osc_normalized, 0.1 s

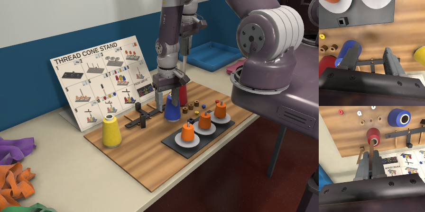R 502 -69 258, 0 1 -100, -1 100 1, 9. L 412 126 129, -2 0 -100, 26 96 0, 55. Base. Camera -178 746 656, 61 -59 -53, -70 -71 0

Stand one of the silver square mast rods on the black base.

[-0.120, 0.078, -0.047, 0.000, 0.000, 0.000, 1.00, 0.107, 0.068, -0.040, -0.009, 0.007, -0.050, -0.17, 0.000, 0.000, 0.000]
